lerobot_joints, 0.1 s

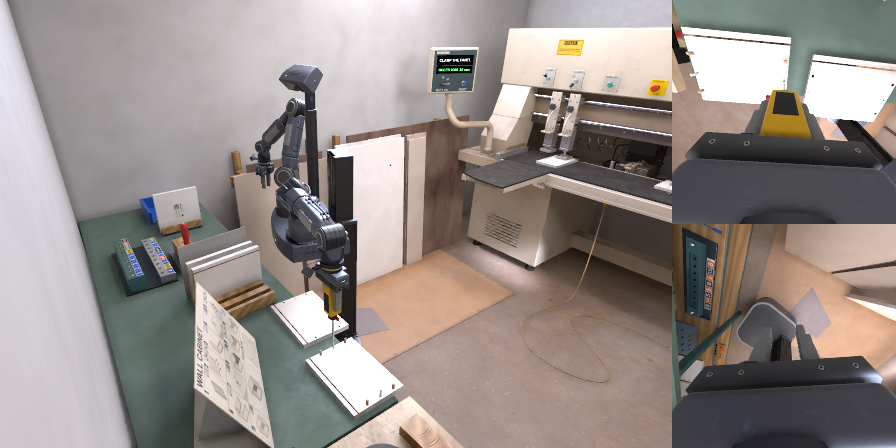R joints 24 -17 -35 132 -26 47 1, 151 -418 157, 0 0 -100, -71 -71 0, 34. L joints 64 40 -53 44 36 87 -81, 121 796 200, 0 0 -100, 31 -95 0, 42. Torso joints 577. Base. Camera 397 1768 946, -26 -86 -43, -96 29 -1
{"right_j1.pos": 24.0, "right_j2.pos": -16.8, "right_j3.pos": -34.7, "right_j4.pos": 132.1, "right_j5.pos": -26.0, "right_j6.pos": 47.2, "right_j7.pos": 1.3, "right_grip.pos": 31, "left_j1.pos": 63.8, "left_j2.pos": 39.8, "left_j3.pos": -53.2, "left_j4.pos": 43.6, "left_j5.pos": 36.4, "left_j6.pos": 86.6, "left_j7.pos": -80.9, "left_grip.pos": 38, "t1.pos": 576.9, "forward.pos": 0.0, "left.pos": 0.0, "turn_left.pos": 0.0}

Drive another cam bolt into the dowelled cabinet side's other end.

{"right_j1.pos": 24.0, "right_j2.pos": -17.0, "right_j3.pos": -34.6, "right_j4.pos": 132.1, "right_j5.pos": -26.1, "right_j6.pos": 47.4, "right_j7.pos": 1.4, "right_grip.pos": 31, "left_j1.pos": 64.0, "left_j2.pos": 40.2, "left_j3.pos": -53.0, "left_j4.pos": 43.6, "left_j5.pos": 36.6, "left_j6.pos": 86.3, "left_j7.pos": -81.2, "left_grip.pos": 29, "t1.pos": 576.7, "forward.pos": 0.0, "left.pos": 0.1, "turn_left.pos": 0.0}
